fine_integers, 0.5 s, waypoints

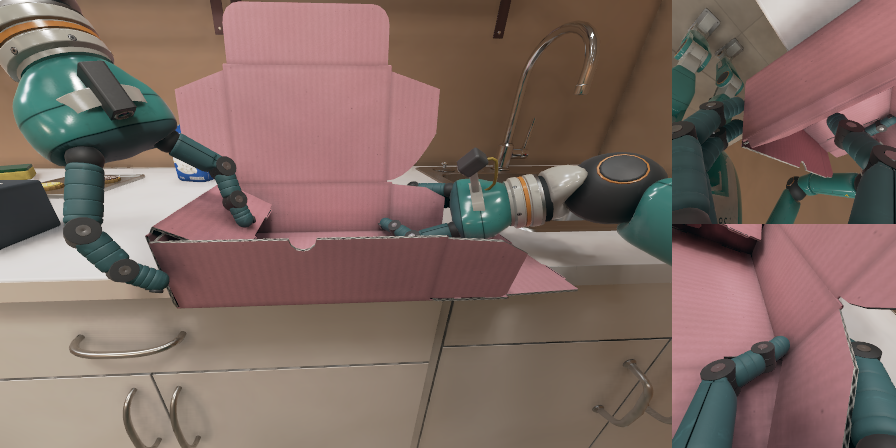R 530 -96 929, 42 85 -32, 85 -24 47, 2, tips 0 -3 142, 12 20 149, -12 11 145. L 403 111 968, -8 -45 -89, 81 -55 21, 77, tips 0 50 146, 12 -43 147, -12 -45 147. Base. Head -3 24. Camera 200 -4 1071, 92 -4 -40, -5 -100 0
52998,-9628,92905,-15817,-16746,-15839,204,0,-342,14233,1152,2018,14854,-1151,1128,14515,40298,11090,96835,24495,12221,-3851,7657,0,4951,14595,1152,-4342,14680,-1151,-4490,14669,0,0,0,-468,4129

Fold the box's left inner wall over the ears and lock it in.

52674,-9659,91816,-15716,-16858,-15887,12,0,-660,14321,1151,818,14454,-1151,1145,14464,41488,12329,95996,27647,7758,1763,7205,0,4349,14512,1151,-4462,14692,-1152,-4454,14648,4,-6,-1,-467,4127
